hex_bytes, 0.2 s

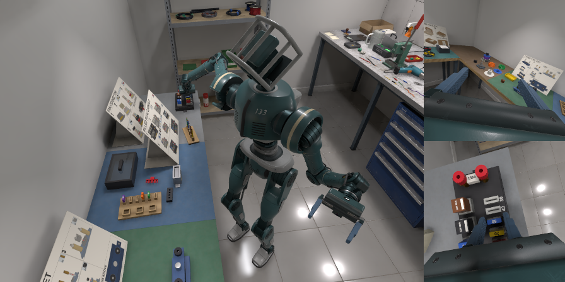R -213 962 1625, -5 89 44, 99 0 12, 38. L 333 719 420, -68 7 -73, -73 -5 68, 110. Base. Camera 1029, -3 65 76, 100 4 0

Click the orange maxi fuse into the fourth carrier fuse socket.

8697DA714800800800A82800800800800800800000800800800
